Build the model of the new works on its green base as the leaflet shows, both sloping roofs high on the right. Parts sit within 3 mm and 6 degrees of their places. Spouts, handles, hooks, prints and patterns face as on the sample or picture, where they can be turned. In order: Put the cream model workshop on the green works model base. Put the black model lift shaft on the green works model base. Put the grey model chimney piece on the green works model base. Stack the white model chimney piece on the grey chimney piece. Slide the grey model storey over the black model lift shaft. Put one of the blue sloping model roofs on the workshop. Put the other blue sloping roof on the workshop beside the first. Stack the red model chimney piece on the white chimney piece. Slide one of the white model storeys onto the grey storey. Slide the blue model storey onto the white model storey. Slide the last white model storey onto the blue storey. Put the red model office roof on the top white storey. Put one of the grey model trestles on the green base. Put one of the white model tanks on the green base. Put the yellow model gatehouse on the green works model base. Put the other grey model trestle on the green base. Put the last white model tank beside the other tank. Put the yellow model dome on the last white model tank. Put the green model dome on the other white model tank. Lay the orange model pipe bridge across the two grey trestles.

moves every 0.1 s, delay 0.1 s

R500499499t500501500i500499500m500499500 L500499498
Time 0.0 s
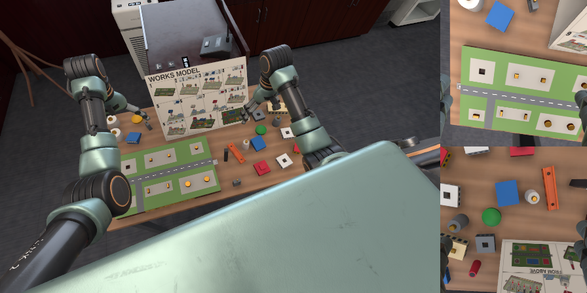C563 R540654364500600500407500462126t500425646i512574647m488574647e569619294 L418648347500600500593500538126t500575645i512426647m488426647e439604271

R502499499500503500500t500509500i500491500m500491500 L497498494501500500500
R505499500499508500500t500512500i500488500m500488500 L494496486503499500500
R510499501498514500500t500511500i500489500m500489500 L488494474506499501500
R514498502498520500500t500508499i500490499m500490499 L483492463509500501500
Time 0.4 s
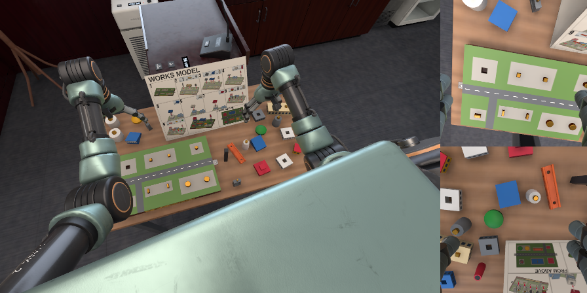C563 R541655364500600499404500470112t500435646i512564647m488564647e570619294 L416647343500600503592499539126t500575645i512426647m488426647e440607269

R515499502498523500500t500507500i500489500m500489500 L482490456511501502500
R516499502497525500500t500506500i500489500m500489500 L485489451512502503500
R517499503496527501500t500506500i500489500m500489500 L487487448512502504500
R518499503496530501500t500507500i500496500m500496500 L489484444512501505500
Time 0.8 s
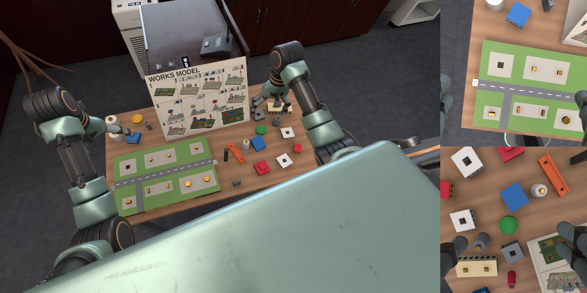C563 R548655366499600494400499506092t500443646i512552647m488552647e576616297 L409643324496598521593496536126t500575645i512426647m488426647e439620250

R518498502497530501500t500507500i500496500m500496500 L492483443512500506500
R519498502497531501500t500508500i500497500m500497500 L494482446511499506500
R518498502496531502500t500500501i500496500m500496500 L495483454509499506500
R517499502496531502500t500509500i500488499m500488499 L496487467507498505500
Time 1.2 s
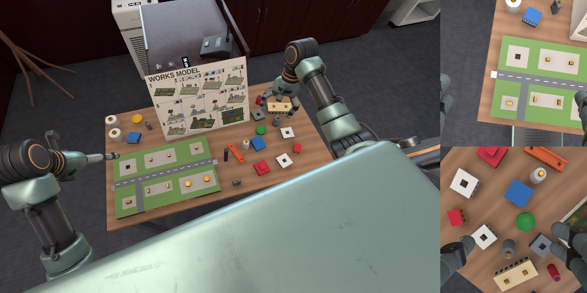C563 R556654368493599491414499551078t500451646i512546647m488546647e584612299 L405635301487592538593498536126t500575645i512426647m488426647e433628221

R516499502497530502500t500502500i500499500m500499500 L497492481504498503500
R515499503497529503500t500505499i500497500m500497500 L498496491
R512500503498525503500t500499499i500505500m500505500
R509500502499518502500 L500500499500500500500
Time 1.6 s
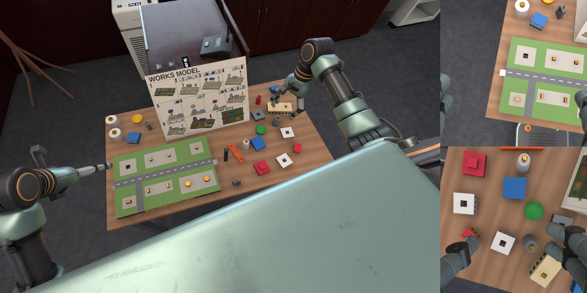C563 R563654369485598491445499583070t500455646i512542647m488542647e593607299 L404632294483589542593500538126t500575645i512426647m488426647e425627206

R507499501499512501500
R503498499 L500499498
R501498498500501500500
hold
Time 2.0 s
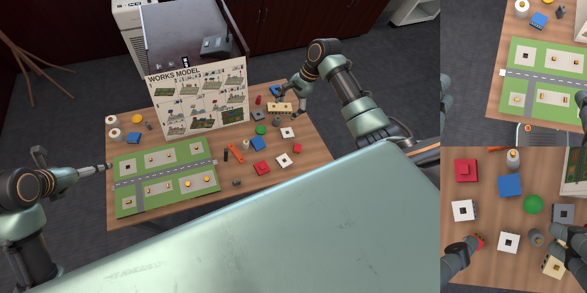C563 R565654370482598492458500591074t500454645i512545646m488545646e596605298 L404632294483589542593500538126t500575645i512426647m488426647e425627206

R499499499
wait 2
R500498498
R499498497 L499499498
hold
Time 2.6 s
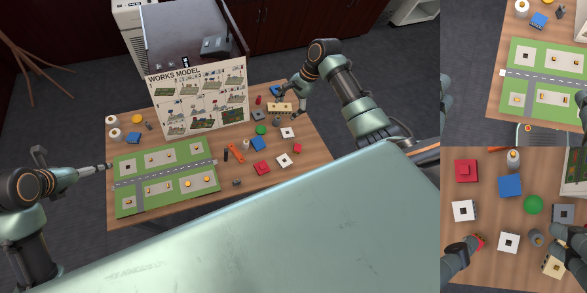C563 R565654370482598492458500591074t500454645i512545646m488545646e597604298 L404632294483589542593500538126t500575645i512426647m488426647e425627206

L500499498
R500499499
hold
B504497501
